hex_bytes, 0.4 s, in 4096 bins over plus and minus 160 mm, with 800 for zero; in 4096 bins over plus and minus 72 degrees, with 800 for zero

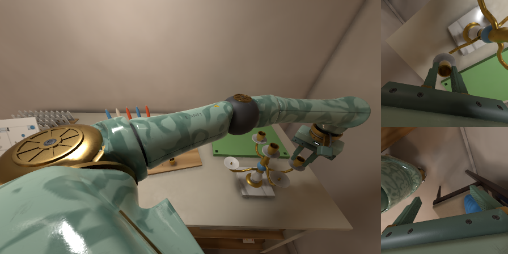R 441 618 -236, 0 100 0, 97 0 -25, 110. L 395 417 299, -1 100 0, -68 -1 74, 27. Base. Head 50 41. Camera 1390, 0 66 75, 100 0 0

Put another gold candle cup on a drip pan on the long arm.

8008008008008008000008007FF8027F8804D5ED70800800800800800
